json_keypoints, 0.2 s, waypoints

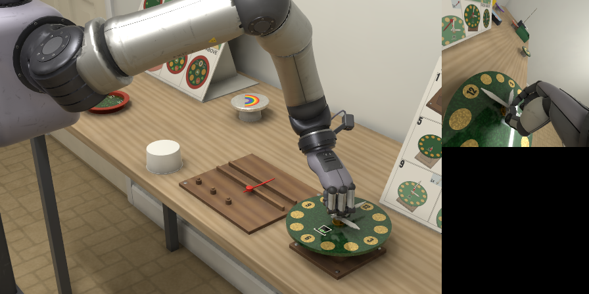R 425 -359 75, -1 -4 -100, -28 -96 4, 0, tips 15 32 90, 15 47 91, 6 36 63, -8 34 56. Base. Camera -325 -1058 747, 52 72 -47, 80 -60 -4
{"arm": {"points": [425.9, -354.3, 194.7, 427.4, -349.7, 74.4, 421.7, -368.9, 75.2], "thumb": [14.6, 32.0, 90.2], "index": [15.5, 47.2, 91.3], "middle": [5.7, 36.4, 62.8], "ring": [-8.0, 34.1, 55.7]}, "base": [0.0, 0.0, 0.000]}

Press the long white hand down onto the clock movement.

{"arm": {"points": [425.8, -354.5, 193.0, 427.2, -349.9, 72.7, 421.5, -369.1, 73.6], "thumb": [14.6, 30.6, 91.2], "index": [14.8, 47.8, 91.6], "middle": [5.6, 36.4, 62.8], "ring": [-8.0, 34.2, 55.8]}, "base": [0.0, 0.2, 0.000]}
